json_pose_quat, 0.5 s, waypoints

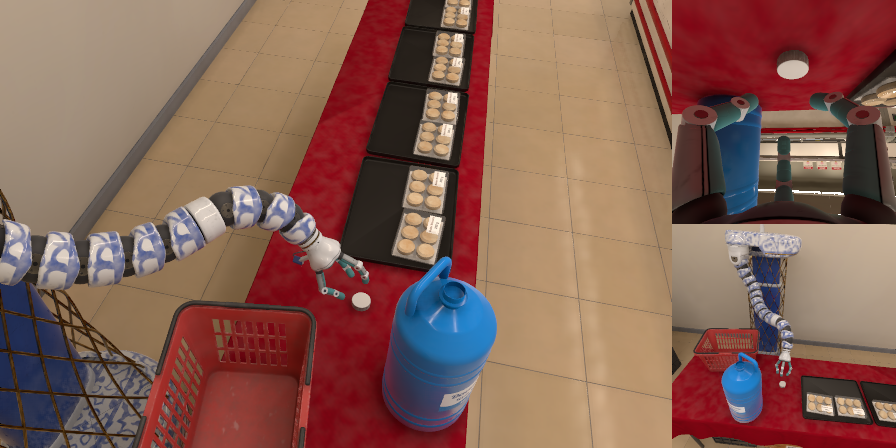R 790 270 100, 67 -8 -74, 47 82 34, 67, tips 0 -41 146, 36 21 147, -36 21 147. Camera 910 -528 1194, -14 66 -74, 97 22 2
{"arm": {"position": [0.790, 0.270, 0.100], "rotation": [0.353, 0.294, 0.885, 0.073], "gripper": 0.067, "thumb": [0.000, -0.041, 0.146], "index": [0.036, 0.021, 0.147], "middle": [-0.036, 0.021, 0.147]}}

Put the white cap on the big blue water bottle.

{"arm": {"position": [0.827, 0.278, 0.029], "rotation": [0.350, 0.293, 0.887, 0.074]}}
